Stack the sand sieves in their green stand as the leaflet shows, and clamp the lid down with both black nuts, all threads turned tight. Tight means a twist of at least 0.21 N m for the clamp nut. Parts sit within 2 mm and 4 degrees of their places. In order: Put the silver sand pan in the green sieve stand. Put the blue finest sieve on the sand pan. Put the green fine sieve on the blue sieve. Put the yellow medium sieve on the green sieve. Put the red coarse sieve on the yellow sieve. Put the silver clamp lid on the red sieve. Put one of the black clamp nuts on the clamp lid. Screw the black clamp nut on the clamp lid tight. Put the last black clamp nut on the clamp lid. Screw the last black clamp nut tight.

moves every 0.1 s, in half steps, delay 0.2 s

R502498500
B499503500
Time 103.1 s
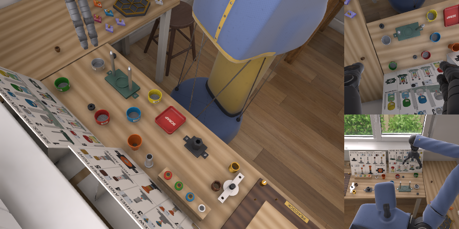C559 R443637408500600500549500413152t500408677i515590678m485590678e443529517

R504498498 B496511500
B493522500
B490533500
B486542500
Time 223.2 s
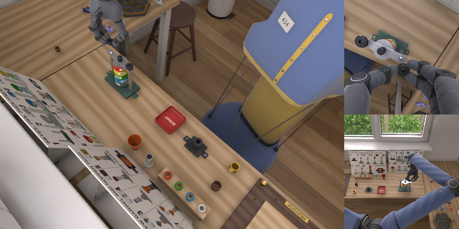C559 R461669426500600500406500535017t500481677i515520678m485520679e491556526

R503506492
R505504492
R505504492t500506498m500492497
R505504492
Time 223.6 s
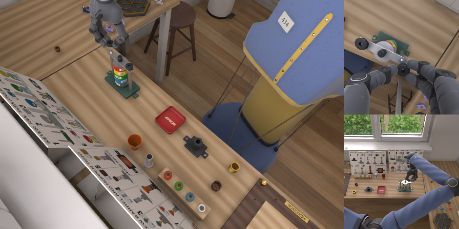C559 R461671424500600500406500535017t500481677i515520678m485520679e490557525

R503504492
R502504494
R504506494
R504506496
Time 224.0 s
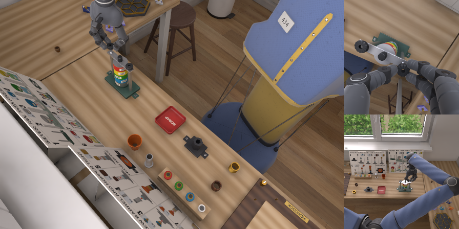C559 R461673423500600500406500535017t500480677i515520678m485520678e489557523

R502508496
R502508498
R502506498
R504506500
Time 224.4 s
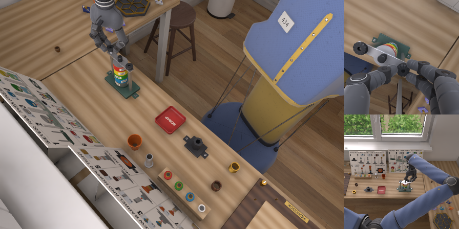C559 R461675422500600500406500535017t500480677i515520678m485520678e488558523

R504506500
Re498500496
R504496498
hold
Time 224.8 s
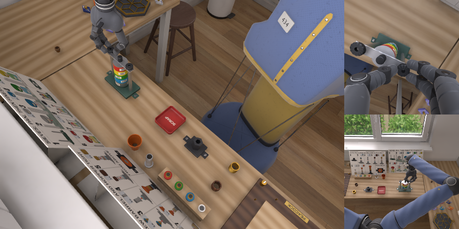C559 R461676422500600500407500535017t500480677i515519678m485520678e488559522

hold
hold
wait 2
R502498498500532500500t500508498i500494498m500492498
R500498498500568500500t500509497i500493497m500491497
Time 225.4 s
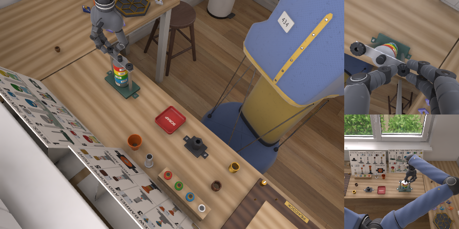C559 R461676422500600500408500539017t500480677i515519678m485520678e488559522

R500498498500586500500
R502498498502592500500t500510496m500490497e492518499
R502498498502596502500
R502498498500596502500e496514504
